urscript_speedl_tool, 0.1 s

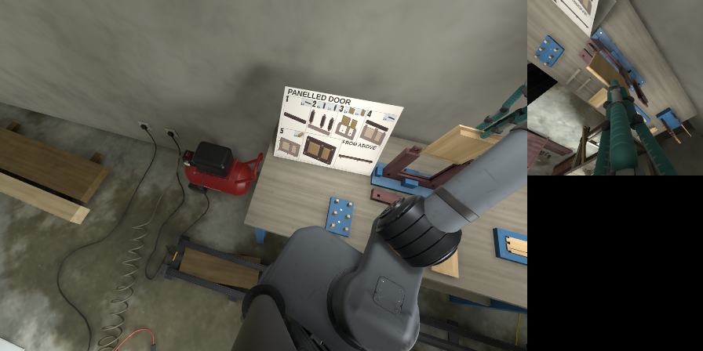R 611 522 367, -7 100 1, 28 2 96, 12. Base. Camera 1713, 0 91 41, 100 0 0

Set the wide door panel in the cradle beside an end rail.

speedl(in_tool([-0.002, 0.000, 0.020, 0.00, 0.00, 0.00]), a=5)
rq_move(255)
set_base([0.000, 0.000, 0.00])
